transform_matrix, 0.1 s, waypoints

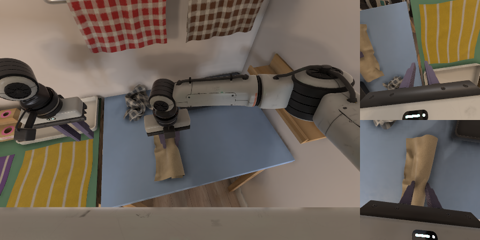R 401 35 36, 0 -1 -100, 20 -98 1, 34. L 392 316 111, 8 2 -100, -22 97 0, 30. Base. Head 0 56. Camera 141 0 574, 56 0 -83, 0 -100 0
right matrix: 0.980 0.201 0.001 0.401 0.201 -0.979 -0.015 0.035 -0.002 0.014 -1.000 0.036; gripper: 0.034
left matrix: -0.971 -0.222 0.083 0.392 -0.221 0.975 0.019 0.316 -0.085 0.000 -0.996 0.111; gripper: 0.030
base: 0.000 0.000 0.000
head: 0.000 0.976

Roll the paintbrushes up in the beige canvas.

right matrix: 0.978 0.208 0.029 0.404 0.210 -0.971 -0.118 0.020 0.003 0.122 -0.993 0.055; gripper: 0.032
head: -0.003 0.973
